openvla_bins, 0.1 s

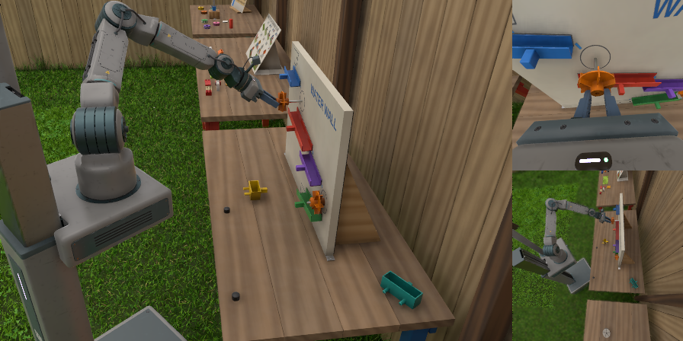R 63 -237 1606, 79 45 41, 14 53 -84, 23. Base. Camera 967, 2 -86 -52

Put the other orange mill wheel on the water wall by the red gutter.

128 128 128 128 128 128 0 128 128 128
